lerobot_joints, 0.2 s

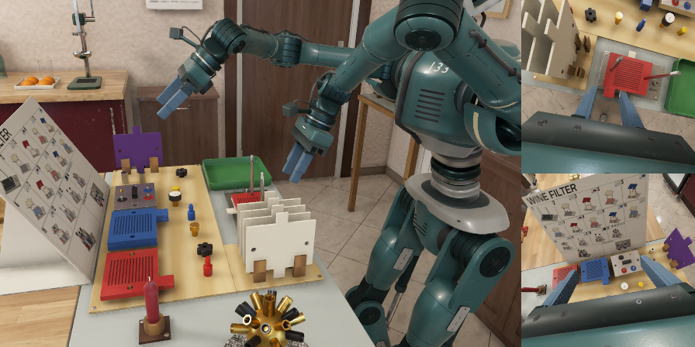R joints 95 20 -81 72 55 -74 -126, 690 -96 270, 71 0 -70, 0 -100 0, 110. L joints 124 10 -122 117 85 -58 106, 418 17 133, 41 0 -91, 2 -100 1, 40. Torso joints 464. Base. Camera 697 840 522, -22 -88 -41, -97 23 2
{"right_j1.pos": 95.3, "right_j2.pos": 19.7, "right_j3.pos": -80.9, "right_j4.pos": 71.7, "right_j5.pos": 55.2, "right_j6.pos": -73.9, "right_j7.pos": -125.9, "right_grip.pos": 100, "left_j1.pos": 124.1, "left_j2.pos": 10.4, "left_j3.pos": -122.4, "left_j4.pos": 117.0, "left_j5.pos": 84.6, "left_j6.pos": -58.5, "left_j7.pos": 106.5, "left_grip.pos": 36, "t1.pos": 464.2, "forward.pos": 0.0, "left.pos": 0.0, "turn_left.pos": 0.0}

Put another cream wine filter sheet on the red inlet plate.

{"right_j1.pos": 95.3, "right_j2.pos": 19.6, "right_j3.pos": -80.9, "right_j4.pos": 71.6, "right_j5.pos": 55.1, "right_j6.pos": -73.9, "right_j7.pos": -125.9, "right_grip.pos": 100, "left_j1.pos": 126.5, "left_j2.pos": 18.1, "left_j3.pos": -124.2, "left_j4.pos": 117.7, "left_j5.pos": 84.1, "left_j6.pos": -58.5, "left_j7.pos": 99.3, "left_grip.pos": 18, "t1.pos": 464.2, "forward.pos": 0.0, "left.pos": 0.0, "turn_left.pos": 0.0}
